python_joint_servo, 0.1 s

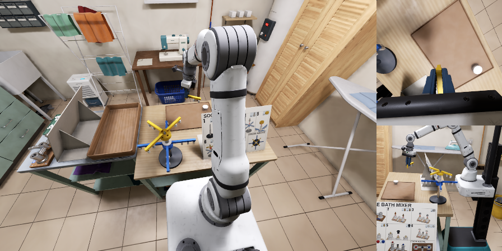R joints -3 27 93 6 57 119, 629 47 268, 6 9 -99, 87 -49 1, 11. Torso joints 530. Base. Head -9 51. Camera -1 138 756, 62 -10 -78, -16 -99 0
arm.servo_j([-0.051, 0.469, 1.618, 0.098, 0.990, 2.081])
arm.gripper.move(0.011)
torso.move(0.530)
base.move(0.000, 0.000, 0.000)
head.move(-0.157, 0.891)

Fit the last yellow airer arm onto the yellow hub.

arm.servo_j([-0.093, 0.345, 1.731, 0.090, 1.000, 2.205])
arm.gripper.move(0.000)
head.move(-0.155, 0.891)
